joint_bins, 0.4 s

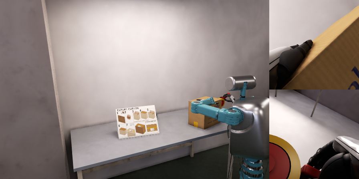R joints 46 28 74 61 100 -79 -99, 512 -659 998, 100 -4 -1, 2 11 99, 16, tips 14 27 124, 24 57 125, 7 60 125. L joints 104 -3 -92 91 29 -61 85, 548 -202 975, 34 -33 -88, -78 43 -46, 31, tips 56 -104 75, 27 -144 97, 4 -155 100. Torso joints 207. Base. Camera -365 1573 1607, 73 -65 -21, -67 -74 -5

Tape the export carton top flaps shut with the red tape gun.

127 126 128 131 128 128 129 3 128 128 128 128 128 128 128 128 128 128 128 128 128 128 128 128 41 128 127 127 128 128 128 128 129 129 128 128 128 128
